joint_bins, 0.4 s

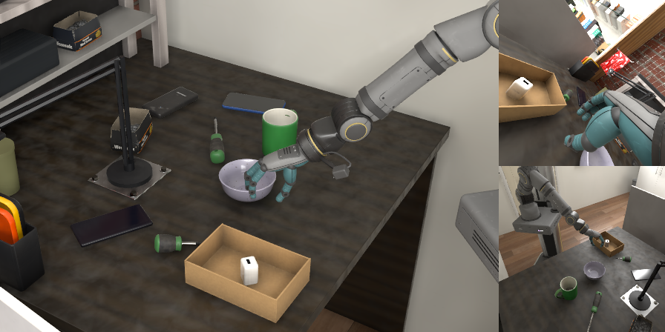R joints -44 43 22 97 -32 -7 8, 283 528 107, 7 24 -97, 18 95 25, 39, tips 12 13 105, 17 65 105, 3 65 105. Torso joints 520. Camera -823 847 963, 80 -21 -57, -24 -97 1

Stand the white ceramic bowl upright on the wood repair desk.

143 128 104 143 130 74 135 125 128 128 128 128 128 128 128 128 128 128
